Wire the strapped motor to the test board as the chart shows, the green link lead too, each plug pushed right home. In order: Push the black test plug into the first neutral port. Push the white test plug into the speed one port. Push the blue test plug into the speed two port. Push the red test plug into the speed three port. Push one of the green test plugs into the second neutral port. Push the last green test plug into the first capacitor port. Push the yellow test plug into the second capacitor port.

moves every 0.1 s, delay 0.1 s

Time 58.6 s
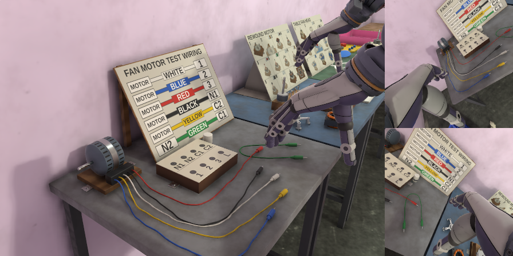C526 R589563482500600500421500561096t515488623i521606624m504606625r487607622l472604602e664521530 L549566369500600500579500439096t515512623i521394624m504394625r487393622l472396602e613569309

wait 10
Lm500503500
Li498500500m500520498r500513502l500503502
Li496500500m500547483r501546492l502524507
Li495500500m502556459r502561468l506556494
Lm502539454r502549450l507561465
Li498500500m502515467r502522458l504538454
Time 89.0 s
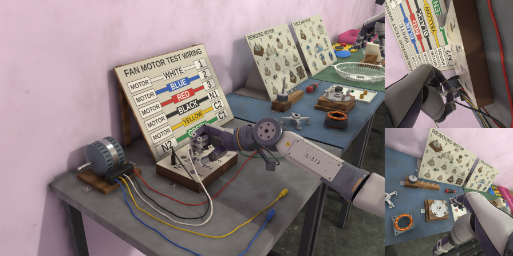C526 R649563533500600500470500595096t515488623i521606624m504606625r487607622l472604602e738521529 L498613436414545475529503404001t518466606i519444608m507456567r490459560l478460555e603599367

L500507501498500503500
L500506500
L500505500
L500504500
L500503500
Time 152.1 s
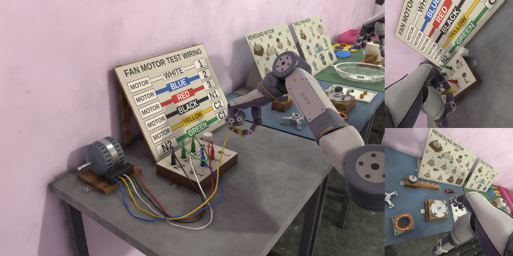C526 R649563533500600500470500595096t515488623i521606624m504606625r487607622l472604602e738521529 L530603452481594472583500444001t518465606i519444607m506455563r490457556l478459551e579583376

L477498528485500512500t501494496i501507496
L477498526485500511500t501494497m500499499
L476499525485499511500t501492497i502509496e487497543
L476500525485499512500r499499499e497513545
L478505525485500511500e504521543
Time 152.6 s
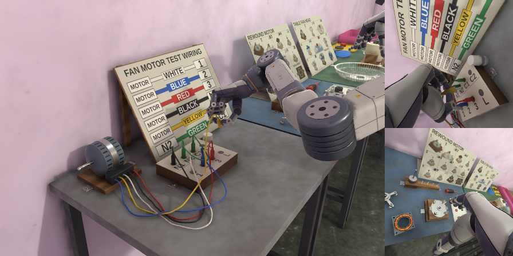C526 R649563533500600500470500595096t515488623i521606624m504606625r487607622l472604602e738521529 L516601465464576446584502446001t518465605i519444607m506455563r490457556l478459551e564571395

L481510521485500511500t500493496i500508496
L487520513487501510500t500493497i500507497l500499500
L491526505489501508500t500494497i500506497
L495526499492501506500t500495498i501505497
L498520498495500504500t501497499i501503498
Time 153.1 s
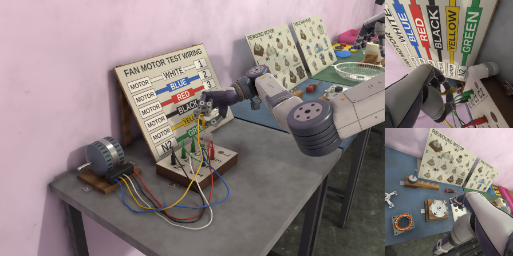C526 R649563533500600500470500595096t515488623i521606624m504606625r487607622l472604602e738521529 L507607473453553430584503446001t518466606i519445608m506454562r489457556l478458551e566579412

L500512498t500498499i500502499m500501502r500501502l501501501
Lm500501504r500502503l501501502
L500501500500501500500l501502503
L500500500m500501503r500501502
hold
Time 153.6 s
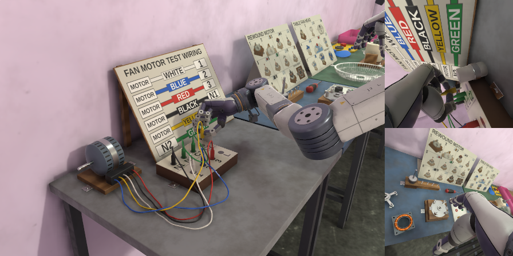C526 R649563533500600500470500595096t515488623i521606624m504606625r487607622l472604602e738521529 L506612472450548427584504445001t518466606i518444608m506456566r490458559l479460554e567581413

L500503499499500500500
L500506499498500501500
L500508499498500501500
L500508499498500501500
L500507499
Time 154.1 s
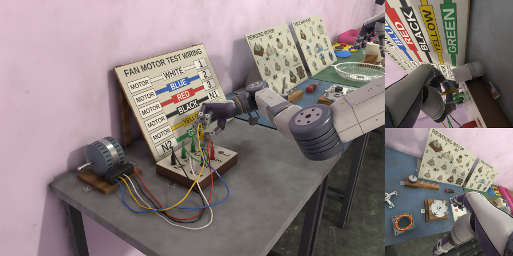C526 R649563533500600500470500595096t515488623i521606624m504606625r487607622l472604602e738521529 L506614472450546427583503445001t518466606i518444608m506457567r490459560l479460554e568582413

L500506499
L500503500
hold
hold
hold
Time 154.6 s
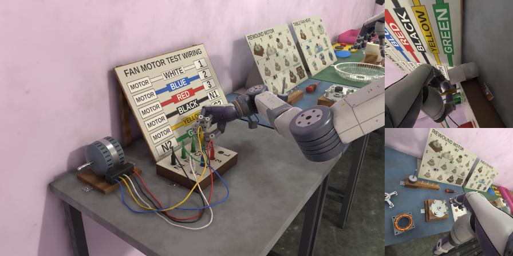C526 R649563533500600500470500595096t515488623i521606624m504606625r487607622l472604602e738521529 L506616471450545426583503445001t517466606i518444608m506457567r490459560l479460554e569583414

L500503500i501504498m500500501r500500501l500500501
L500505500t501495497i501507496
L500505500t502491496i502509495m500499499r500499499l500499499
L500505500t502489494i502512493m500499498r500499497l501499498
L500505500t503487493i503513491m500500497
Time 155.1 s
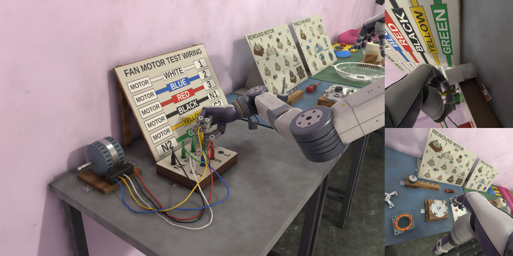C526 R649563533500600500470500595096t515488623i521606624m504606625r487607622l472604602e738521529 L506617471450545426584503445000t517465606i519444608m506456567r490459560l478460555e569583414

L501506500t503485492i502515490m500500497r500499497l500499498
L502508499t504484491i500517488m500499498
L501508499t504482490i503518487
L501510499i504518487m500499499l500500499
L501512499
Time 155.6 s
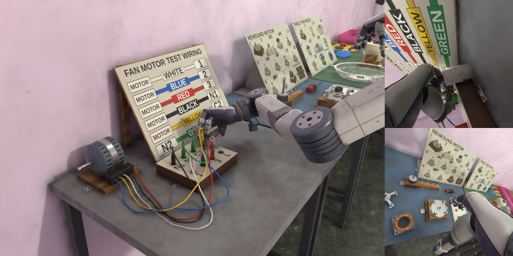C526 R650563533500600500470500595096t515488623i521606624m504606625r487607622l472604602e738521529 L506619471450545426584504445000t517465606i519444608m506455563r490457556l478458552e569584414

L501513499
L501514499
hold
hold
L501505499
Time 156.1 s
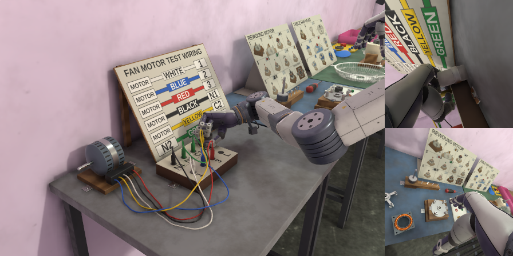C526 R650563533500600500470500595096t515488623i521606624m504606625r487607622l472604602e738521529 L506621471449545426584504445000t515464605i519444609m506455563r490457556l478458551e570585414

L501502499
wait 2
L501502499
hold
Lt503487493i503515491
L500501499t501495498i501505497
L500500499t500501500i500499500
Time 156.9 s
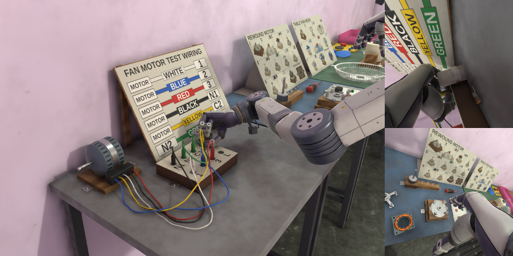C526 R649563533500600500470500595096t515488623i521606624m504606625r487607622l472604602e738521529 L506621471450545426583503445000t516464606i518444609m506455563r490457556l478458551e570585414

Lt500503500i500497500
Lt500506500i500495500
Lt501510501i499489499m500501505r500501502l501501504
Lt501506501m500502507r500502506l500501503
Li499495499m500502507r500501504l501502506
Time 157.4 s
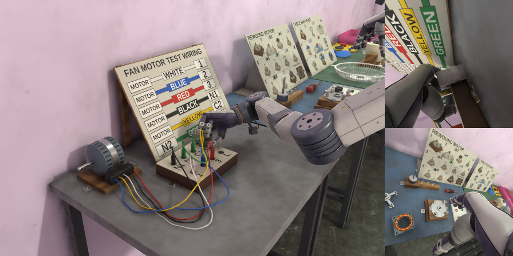C526 R649563533500600500470500595096t515488623i521606624m504606625r487607622l472604602e738521529 L506621471450545426584503445012t516472606i518435608m506456565r490458557l478459553e570585414

L500498502t501500500i499500500m500500506l500500503
L503492506i500502500m500500505r500500502l500500503
L506485510l500500502
L509475512501501499500r500500502
L510468512503503498500r500500502
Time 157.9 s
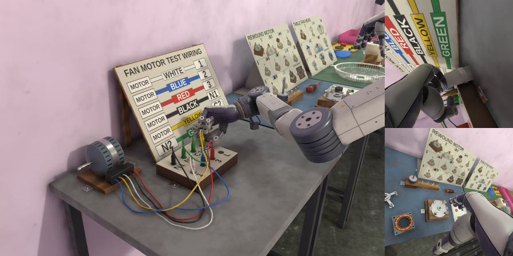C526 R649563533500600500470500595096t515488623i521606624m504606625r487607622l472604602e738521529 L508617474450545426583503445013t517473606i517433608m506457574r490459562l478460558e570584415

L510460507505506496500r500500502l501500501
L509458498506508495500r500500502e486477478
L509465483508510493500
L508476471509511492500r500501501l500501501
L506487472507509494500r500501501e488455452
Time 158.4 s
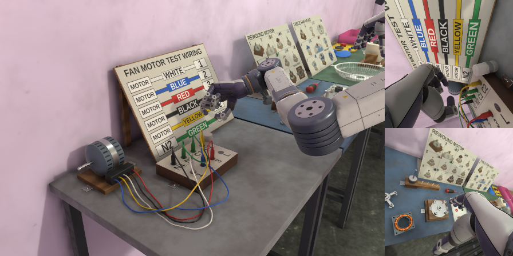C526 R649563533500600500470500595096t515488623i521606624m504606625r487607622l472604602e738521529 L513598473445557439575503434013t517473606i517433608m506457574r490459565l479460559e564575406

L505493479505506496500e491455466
L503497484503504496500e495462474
L504498487503504496500e500475476
L505498487503505496500e505491477
L505496481505506495500e516516468
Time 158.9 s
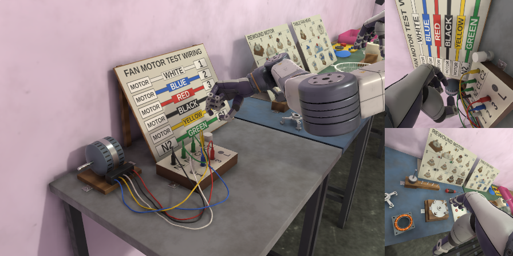C526 R649563533500600500470500595096t515488623i521606624m504606625r487607622l472604602e738521529 L515596463443566451567503426013t517473606i517433608m506457574r490460566l478461560e561555387

L505494471506508494500
L505492463508509494500
L505491460508510494500
L506491460508510494500
L506493465507509495500
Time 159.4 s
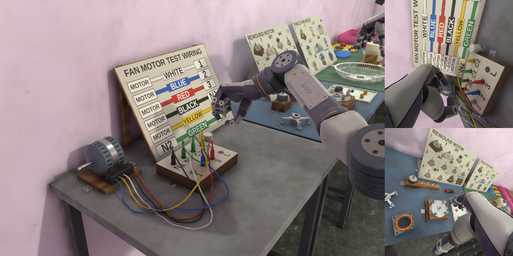C526 R649563533500600500470500595096t515488623i521606624m504606625r487607622l472604602e738521529 L519593447444577469555506417013t517473606i517433608m506457574r490460566l478461560e577572366

L504494472506508495500
L503496479505506496500
L502497486503504497500
L501499493
hold
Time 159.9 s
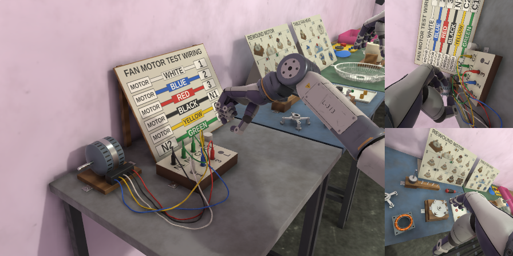C526 R649563533500600500470500595096t515488623i521606624m504606625r487607622l472604602e738521529 L521590436447583483545510412013t517473606i517433608m506457574r490460566l478461560e593578354

hold
hold
hold
hold
hold
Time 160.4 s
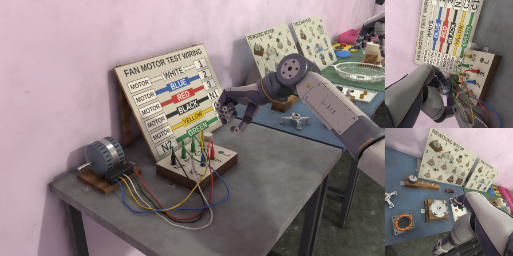C526 R649563533500600500470500595096t515488623i521606624m504606625r487607622l472604602e738521529 L521590436447583482546510412013t517473606i517433608m506457574r490460566l478461560e593578354

hold
hold
hold
hold
hold
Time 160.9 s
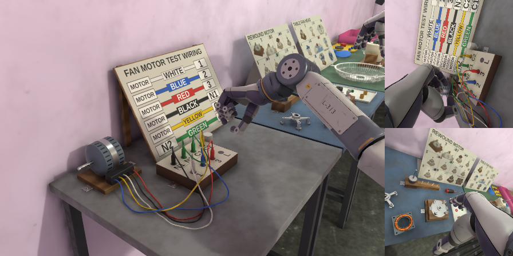C526 R649563533500600500470500595096t515488623i521606624m504606625r487607622l472604602e738521529 L521590436447583482546510412013t517473606i517433608m506457574r490460566l478461560e593578354

done
